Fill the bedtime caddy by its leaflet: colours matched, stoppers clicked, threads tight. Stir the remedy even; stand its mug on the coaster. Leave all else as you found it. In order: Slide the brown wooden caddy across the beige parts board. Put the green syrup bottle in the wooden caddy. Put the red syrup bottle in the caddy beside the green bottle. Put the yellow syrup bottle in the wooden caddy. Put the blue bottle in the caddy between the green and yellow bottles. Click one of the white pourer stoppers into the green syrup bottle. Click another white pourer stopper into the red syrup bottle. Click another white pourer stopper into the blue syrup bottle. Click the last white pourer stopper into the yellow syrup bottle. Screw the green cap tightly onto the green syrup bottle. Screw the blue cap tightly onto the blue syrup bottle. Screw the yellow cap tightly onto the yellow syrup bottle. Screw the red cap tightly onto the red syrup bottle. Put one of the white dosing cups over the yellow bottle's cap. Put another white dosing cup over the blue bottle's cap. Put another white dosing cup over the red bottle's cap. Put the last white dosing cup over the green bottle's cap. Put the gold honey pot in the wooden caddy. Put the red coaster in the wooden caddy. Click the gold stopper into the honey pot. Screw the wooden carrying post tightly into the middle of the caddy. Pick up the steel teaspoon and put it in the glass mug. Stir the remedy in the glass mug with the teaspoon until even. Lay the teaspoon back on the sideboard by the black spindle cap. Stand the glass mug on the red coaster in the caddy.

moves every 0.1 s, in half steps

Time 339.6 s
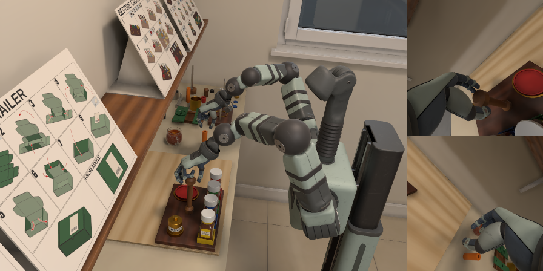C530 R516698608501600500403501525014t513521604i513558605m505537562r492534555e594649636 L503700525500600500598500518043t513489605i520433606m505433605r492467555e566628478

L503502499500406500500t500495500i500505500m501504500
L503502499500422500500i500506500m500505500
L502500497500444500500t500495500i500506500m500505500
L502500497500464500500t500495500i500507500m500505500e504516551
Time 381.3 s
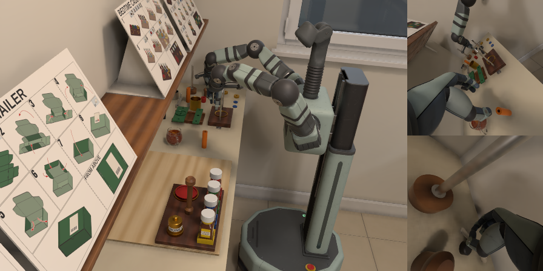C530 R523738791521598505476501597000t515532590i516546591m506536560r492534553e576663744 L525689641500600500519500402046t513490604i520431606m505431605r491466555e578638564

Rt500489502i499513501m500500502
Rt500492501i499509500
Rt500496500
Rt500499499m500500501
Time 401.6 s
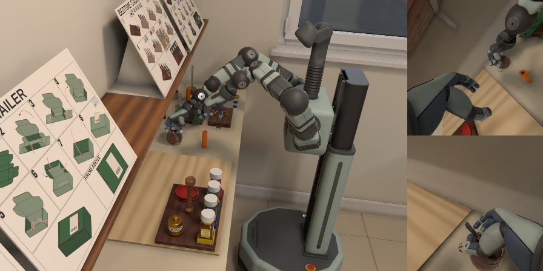C530 R483726637495580440400499507006t514526591i515553592m506537562r492534555e562659704 L521689611500600500599500487046t513490604i520431606m505431605r491466555e584641554

Ri500495500
Rt500501500i500495500
Rt500502500i500495500
Rt500503500i500495500
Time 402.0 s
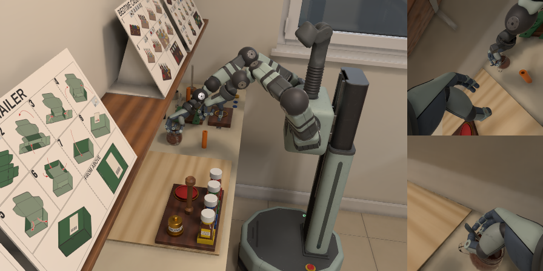C530 R483726637495580440400499507001t514528591i515548592m506537562r492534555e562659704 L521689611500600500599500487046t513490604i520431606m505431605r491466555e584641554

Rt500499499i500499499
Rt501502498i501498498m500500499
Rt501503497i501497497m500500497r500500498
Rt501503498
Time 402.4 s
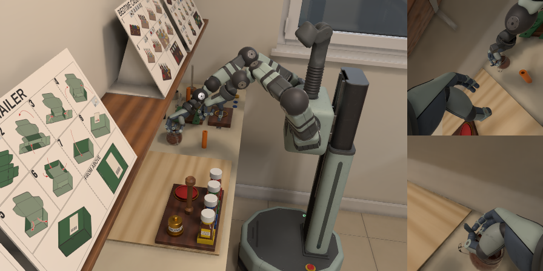C530 R483726637495580440400499507001t515528590i516546591m506537561r492534555e562659704 L521689611500600500599500487046t513490604i520431606m505431605r491466555e584641554

Rt500504499i500496499m500500497r500500497
Rm500500497
Rr500500498
Ri501496498m500500497r500500498
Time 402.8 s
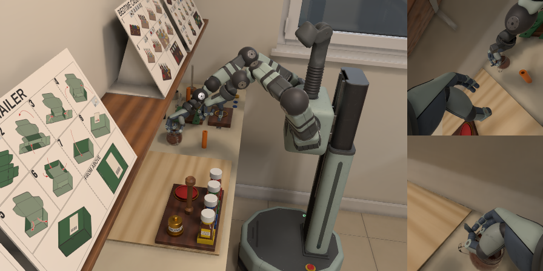C530 R483726637495580440400499507001t514529590i515546592m506537558r492534552e562659704 L521689611500600500599500487046t513490604i520431606m505431605r491466555e584641554

hold
Rm500500498r500501498
hold
R502496501499502502500
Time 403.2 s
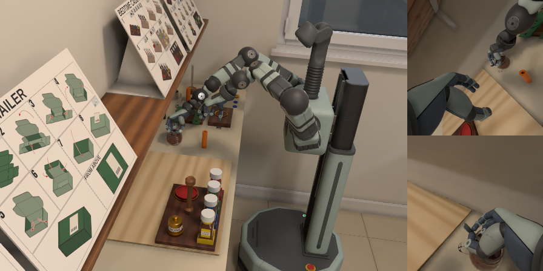C530 R483726637495580440400499507000t514529590i516546592m506537555r492535549e562659704 L521689611500600500599500487046t513490604i520431606m505431605r491466555e584641554

R501490503497504501500
R501482503495508501500m500500499r499501499
R499480506488514504500
R498484508484520507500
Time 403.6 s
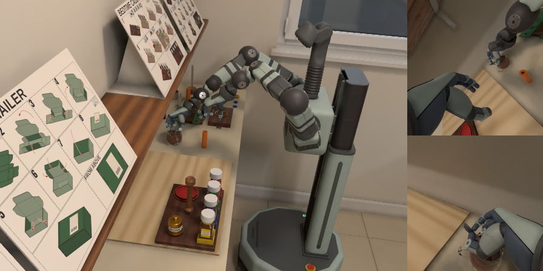C530 R482723637490577437401498513000t514529590i516546592m506537554r491536548e562657705 L521689611500600500599500487046t513490604i520431606m505431605r491466555e584641554

R497488510483524506500
R497490510481524505500
R496490511481524505500
R497490510483524506500
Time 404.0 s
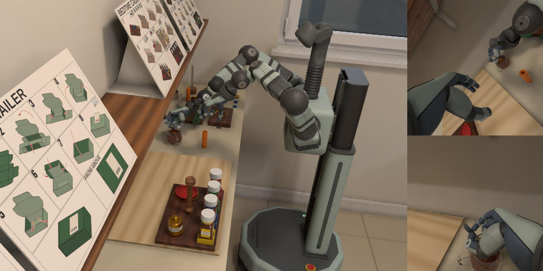C530 R481721639475568430405497531000t514529590i516546592m506537554r491536548e562658707 L521689611500600500599500487046t513490604i520431606m505431605r491466555e584641554

R498492511483524506500
R500494512483524506500
R502494513483524506500
R502494513483524506500
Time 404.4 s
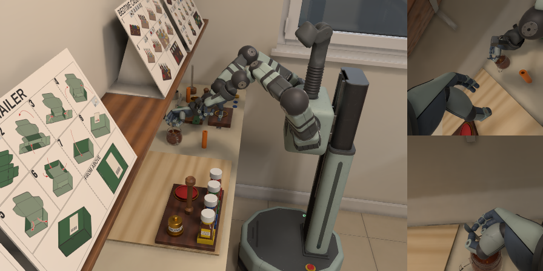C530 R479719641458556428414499550000t514529590i516546592m506537554r491536548e562659708 L521689611500600500599500487046t513490604i520431606m505431605r491466555e584641554

R502494513481526508500
R503494511483524506500
R504496509485520505500
R502496508488516504500
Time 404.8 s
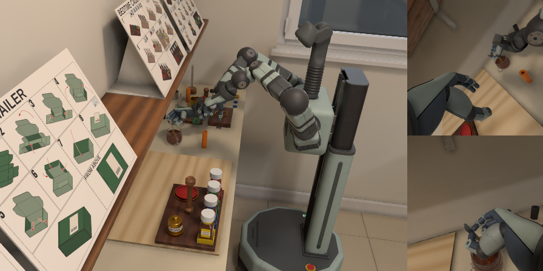C530 R479718643445546430422502563000t514529590i516546592m506537554r491536548e561660707 L521689611500600500599500487046t513490604i520431606m505431605r491466555e584641554

R503498511493510503500
R503498514
R512498512
R519498504
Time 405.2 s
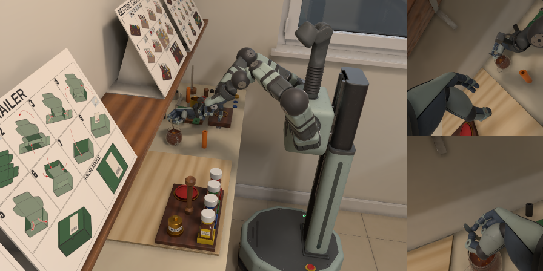C530 R480718645441543431425503566000t514529590i516546592m506537554r491536548e561660708 L521689611500600500599500487046t513490604i520431606m505431605r491466555e584641554

R515498490
R508498479
R494498478
R483498485t502503499i501496497
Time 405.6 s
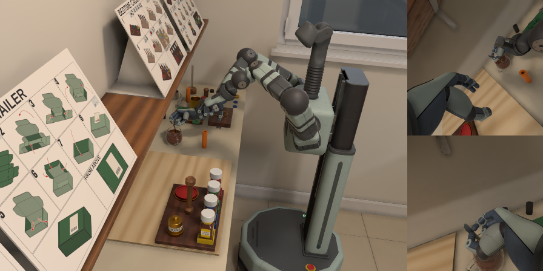C530 R481718642441543431425503566000t514529590i516546592m506537554r491536548e561661705 L521689611500600500599500487046t513490604i520431606m505431605r491466555e584641554

R479498497
R480498509
R488498521
R498500527
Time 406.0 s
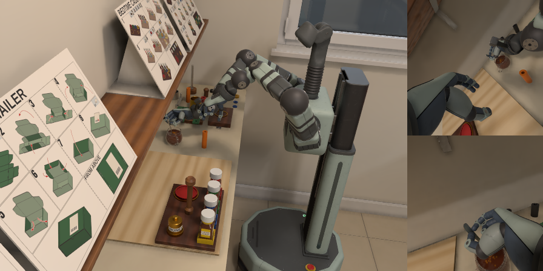C530 R476718643441543431425503566001t515528591i516546591m506537554r491536548e560662705 L521689611500600500599500487046t513490604i520431606m505431605r491466555e584641554

R512498523
R520498517
R525498505
R525498494
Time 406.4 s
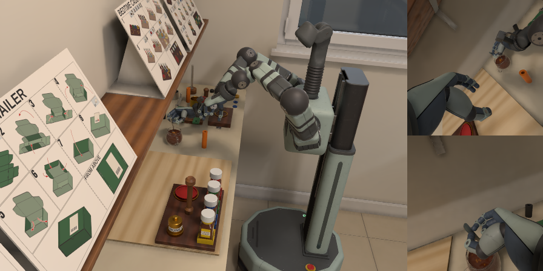C530 R480718646441543431425503566001t515528591i516546591m506537554r491536548e561660708 L521689611500600500599500487046t513490604i520431606m505431605r491466555e584641554

R516498484
R507500476
R494500478
R485498486
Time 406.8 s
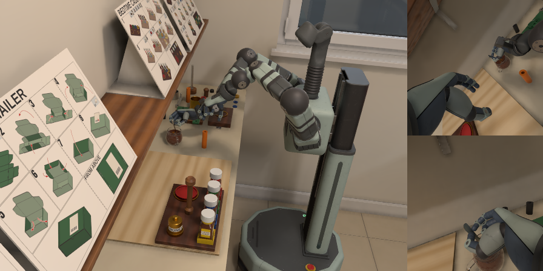C530 R480718641441543431425503566001t515528591i516546591m506537554r491536548e560661704 L521689611500600500599500487046t513490604i520431606m505431605r491466555e584641554

R480496498
R479498511
R486498520
R496498526
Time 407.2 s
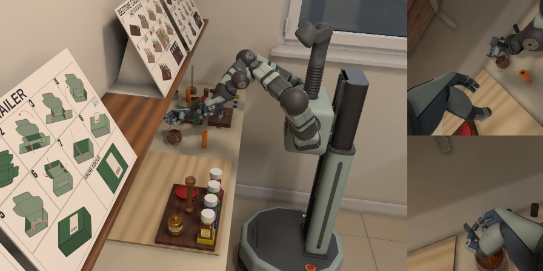C530 R476718643441543431425503566001t515528591i516546591m506537554r491536548e560662705 L521689611500600500599500487046t513490604i520431606m505431605r491466555e584641554

R512498523
R522498518
R526498506
R525498494
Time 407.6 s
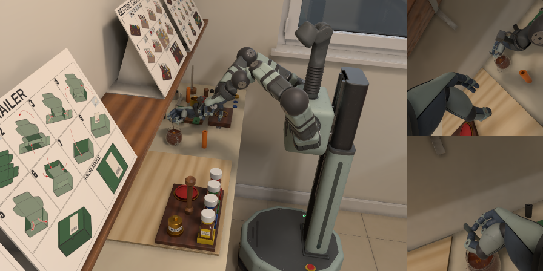C530 R480718646441543431425503566001t515528591i516546591m506537554r491536548e561660708 L521689611500600500599500487046t513490604i520431606m505431605r491466555e584641554

R515498483
R509500477
R505500484
hold
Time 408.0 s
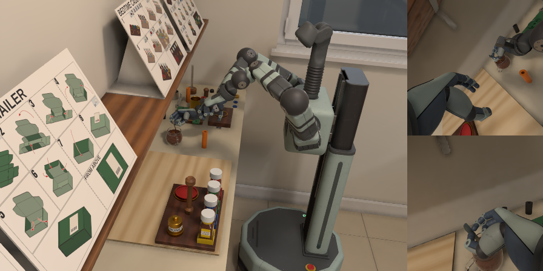C530 R482718642441543431425503566001t515528591i516546591m506537554r491536548e561660705 L521689611500600500599500487046t513490604i520431606m505431605r491466555e584641554

hold
hold
R493498496
R483498490
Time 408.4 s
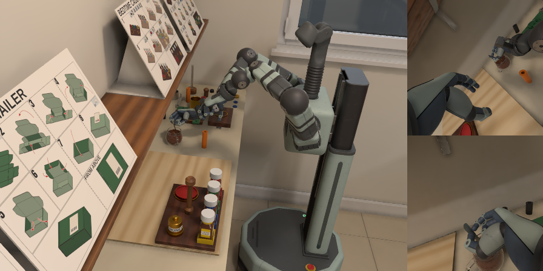C530 R481718642441543431425503566001t515528591i516546591m506537554r491536548e561660705 L521689611500600500599500487046t513490604i520431606m505431605r491466555e584641554

R479498497
R479498508
R488498521t501504498i500497499
R497498528
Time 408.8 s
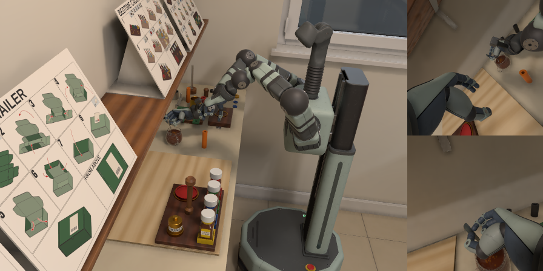C530 R477718643441543431425503566001t515528591i516546591m506537554r491536548e560662705 L521689611500600500599500487046t513490604i520431606m505431605r491466555e584641554

R511498525
R520498517
R525498505
R525498494
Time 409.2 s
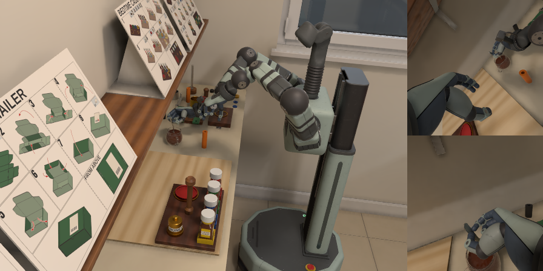C530 R480718646441543431425503566001t515528591i516546591m506537554r491536548e561660708 L521689611500600500599500487046t513490604i520431606m505431605r491466555e584641554

R517498482
R508500475
R494500478
R485498486
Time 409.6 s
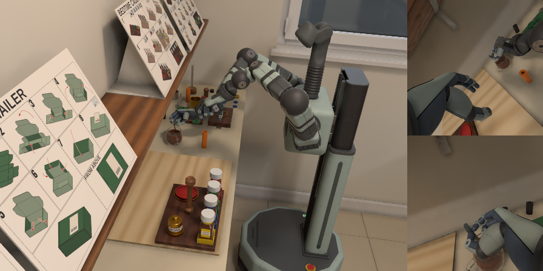C530 R481718642441543431425503566001t515528591i516546591m506537554r491536548e561660705 L521689611500600500599500487046t513490604i520431606m505431605r491466555e584641554

R479498497
R478498510
R488498521
R498498527
